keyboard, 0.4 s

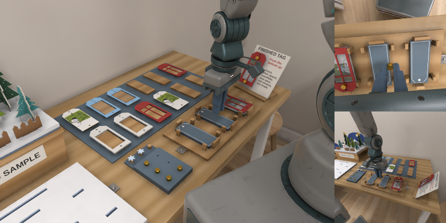R 142 425 617, 0 100 0, -65 0 -76, 10. Base. Camera 496, 0 58 82, 100 -1 0

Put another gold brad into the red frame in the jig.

> d67 f5 w49 x10
